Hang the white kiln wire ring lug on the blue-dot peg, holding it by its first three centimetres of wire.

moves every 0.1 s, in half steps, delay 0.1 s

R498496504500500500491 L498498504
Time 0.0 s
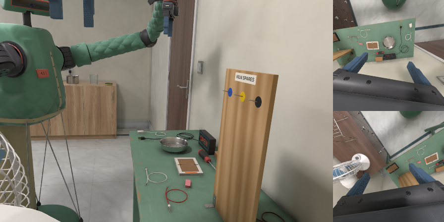C513 R451485377500600500516500599110e339485355 L500476535500600500516500599110e467471646

R500500509
R502510517500500500483
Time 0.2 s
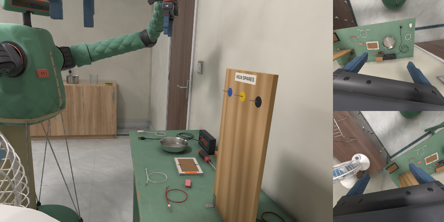C513 R451485377500600500516500599106e339484355 L501476535500600500516500599110e467471646

R508524529
R514540543500500500491
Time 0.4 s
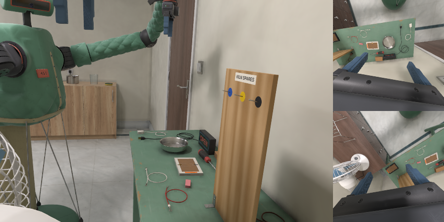C513 R452488380500600500517500599093e340485355 L501476535500600500516500599110e467471646

R520556558
R523566564500502500491
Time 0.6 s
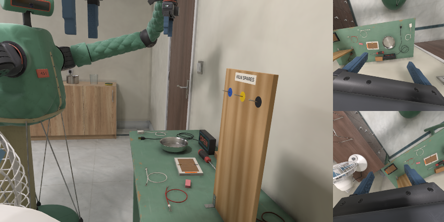C513 R455494386500600500517500599084e341486355 L501476535500600500516500599110e467471646

R523574568500504500500e528504503
R521574567501508498492
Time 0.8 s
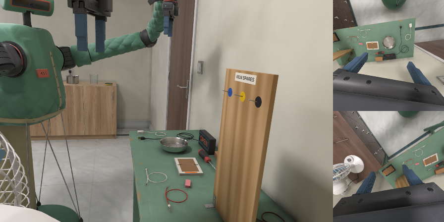C513 R457500391500600500518500598075e343487355 L501476535500600500516500599110e467471646

R521576567501516498500
R520578565500522500491
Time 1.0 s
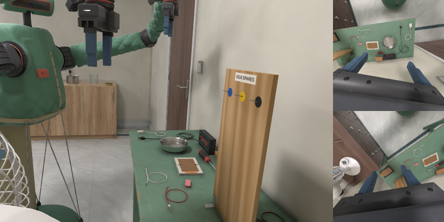C513 R460511400500600500523500597067e346488355 L501476535500600500516500599110e467471646

R520578565500526500500 L496496503
R520578565501530498492e543502509
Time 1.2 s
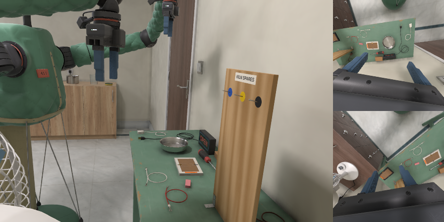C513 R462520407499600500533501594058e349489356 L500476535500600500516500599110e467471646

R522578566501532498500
R520574565500530500491
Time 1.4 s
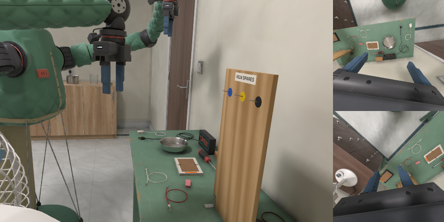C513 R465529413500600500544500590050e353489356 L500476535500600500516500599110e467471646

R520576569500530500500
R520574569501532498491
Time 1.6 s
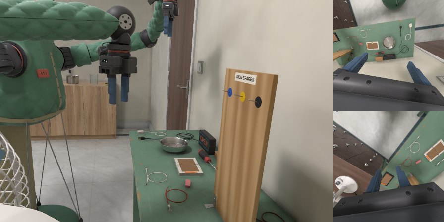C513 R467538421499600500554501584041e358490357 L500475535500600500516500599110e467471646

R520574569501530498500e562502519
R520574569501530498492e566504521
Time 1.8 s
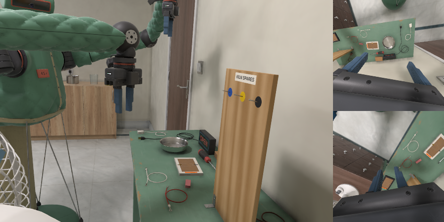C513 R470547428500600500564500577032e364490359 L501476535500600500516500599110e467471646

R521572572500532500500e572512522
R522572575500532500500e578512527
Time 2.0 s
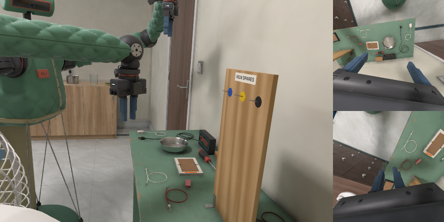C513 R472553434500600500570500571024e367490360 L500475535500600500516500599110e467471646

R522572575501530498500
R522572575501530498500
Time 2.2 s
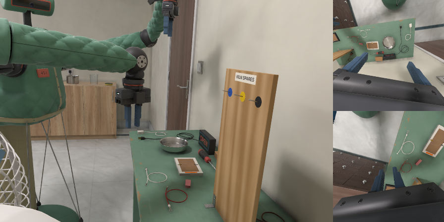C513 R475563444500600500580500560024e378492364 L500476535500600500516500599110e467471646

R521568572500530500500
R521570572500530500497
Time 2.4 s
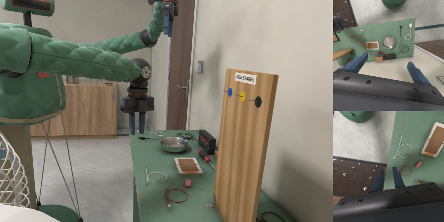C513 R477571451499600500586501550024e385494367 L501475535500600500516500599110e467471646

R519572571501530498500e576526540
R520576569501532498500e578524545
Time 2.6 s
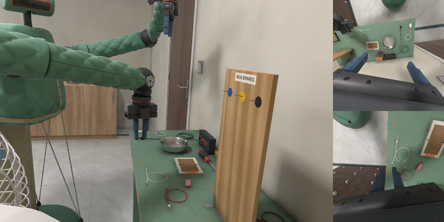C513 R480579459499600500592501540021e393497371 L500475535500600500516500599110e467471646

R520574565501530498500
R519576559499526497500
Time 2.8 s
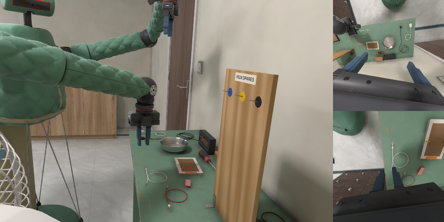C513 R482588466500600500596500529021e400499376 L500476535500600500516500599110e467471646

R513576549498522499500
R510574537500516500500
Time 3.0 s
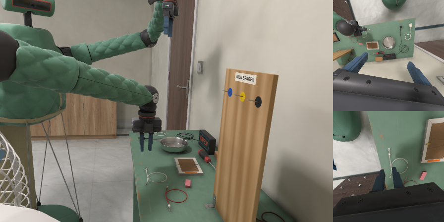C513 R484595470500600500597500523021e403501378 L500475535500600500516500599110e467471646

R507562522501508498500
R503550511501504498500e526526520
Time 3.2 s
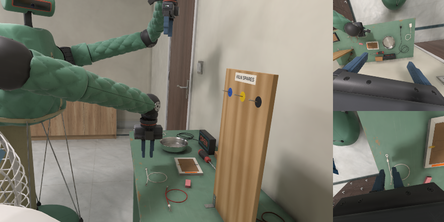C513 R485604474500600500598500517021e408507382 L501476535500600500516500599110e467471645

R499534506e519520515
R498518504
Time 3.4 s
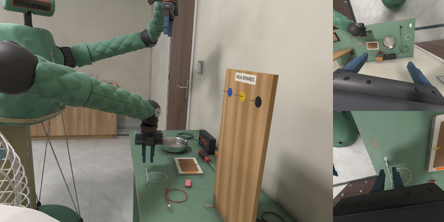C513 R485609474500600500599500516021e410509383 L500475535500600500516500599110e467470646

R497510501
hold
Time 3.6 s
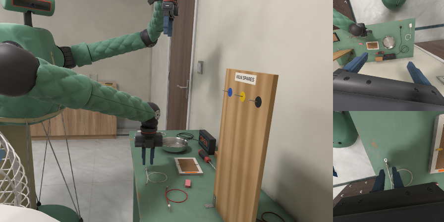C513 R485610474500600500599500517021e410510383 L500475535500600500516500599110e467470646

hold
hold
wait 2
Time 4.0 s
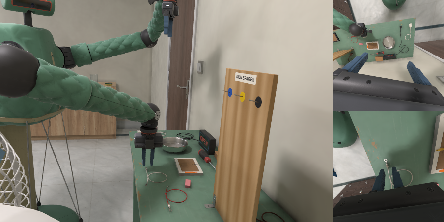C513 R485610474500600500599500517021e410510383 L500475535500600500516500599110e467470646

R496494503
hold
hold
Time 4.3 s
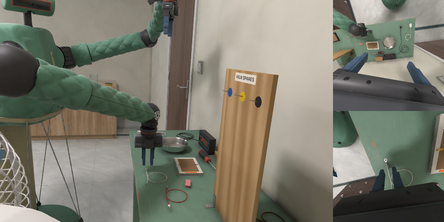C513 R485610474500600500599500517021e410509382 L500475535500600500516500599110e467470646

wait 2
R497502501
R496506498500502500500
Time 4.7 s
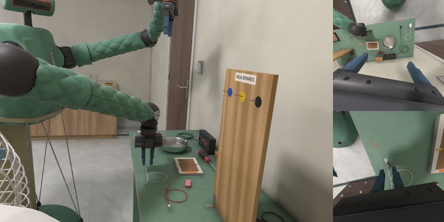C513 R485610474500600500599500517021e410509382 L500475535500600500516500599110e467470646

R496508498
R498508499
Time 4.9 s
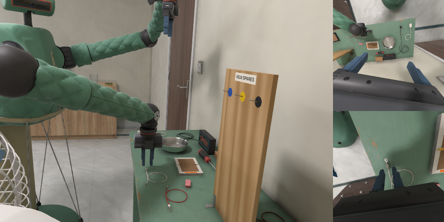C513 R485611474500600500599500516021e409510382 L500475535500600500516500599110e467470646

R498508499
R497506496500502500500
